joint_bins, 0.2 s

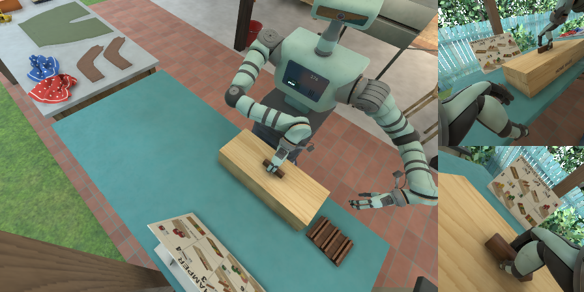R joints 82 7 -71 95 78 -127 141, 428 132 894, 2 1 -100, 100 -1 2, 13, tips 12 25 104, 17 51 105, 3 51 104. L joints -26 48 40 109 131 -90 3, 277 455 868, -6 -51 -86, -97 24 -8, 52, tips 12 -7 105, 18 -72 105, 4 -72 105. Torso joints 220. Base. Camera 906 194 1646, -44 -33 -83, -68 73 7

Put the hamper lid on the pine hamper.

127 127 127 126 126 130 126 0 128 128 128 128 128 128 128 128 128 128 128 128 127 128 128 128 166 128 128 128 128 128 128 128 128 128 128 128 128 128
